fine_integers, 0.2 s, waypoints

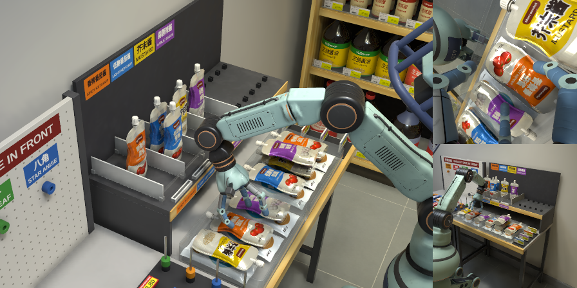R 429 149 105, -51 3 -86, 86 -5 -51, 98, tips 0 -57 147, 49 29 147, -49 29 147. Base. Camera 8 1260 1214, 34 -72 -60, -89 -46 4
42918,14934,10548,-19651,-18551,5080,9768,0,-5673,14665,4906,2869,14666,-4923,2862,14651,0,0,0

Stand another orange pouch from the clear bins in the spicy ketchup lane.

43902,14876,10748,-19703,-18658,4939,10012,0,-5776,14662,5011,2949,14638,-5056,2935,14624,13,2,-1
